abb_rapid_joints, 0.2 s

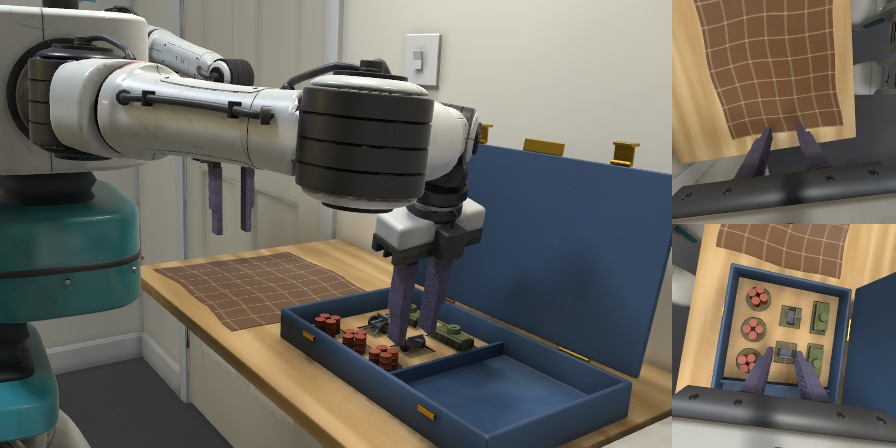R joints 87 69 -92 114 -85 73 -52, 424 -263 43, 7 25 -97, 99 8 10, 39. L joints 115 52 -117 125 -81 76 -18, 366 209 72, 0 0 -100, -100 -6 0, 44. Torso joints 275. Base. Camera -63 -913 364, 48 84 -23, 87 -49 3
T_ROB_R: MoveAbsJ [87.5,69.1,-92.0,113.8,-85.2,73.3,-51.8], vmax, fine, tool0;
T_ROB_R: g_MoveTo 38.7;
T_ROB_L: MoveAbsJ [115.3,51.7,-116.6,124.8,-80.7,76.2,-18.4], vmax, fine, tool0;
T_ROB_L: g_MoveTo 43.6;
Set_torso [274.6];
Set_base [0.0,0.0,0.0];

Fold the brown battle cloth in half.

T_ROB_R: MoveAbsJ [89.9,67.8,-90.2,114.5,-83.5,77.2,-49.3], vmax, fine, tool0;
T_ROB_L: MoveAbsJ [115.2,51.8,-116.6,124.8,-80.8,76.1,-18.5], vmax, fine, tool0;
Set_base [0.1,-0.1,0.0];
